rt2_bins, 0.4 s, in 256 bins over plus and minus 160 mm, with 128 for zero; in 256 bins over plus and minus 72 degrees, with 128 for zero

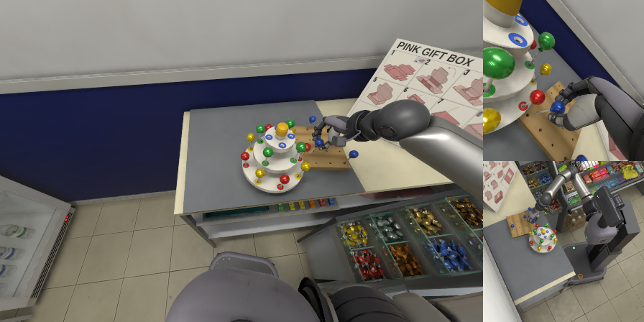R 467 -161 135, -1 13 -99, 95 30 3, 20, tips 13 22 104, 20 54 105, 6 55 105, -8 34 50. Base. Head 9 56. Camera 120 9 510, 55 9 -83, 16 -99 0

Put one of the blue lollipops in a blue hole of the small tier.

0 112 151 194 123 125 129 240 128 128 128 128 127 128 128 128 128 128 129 126 128 128 128 128 128
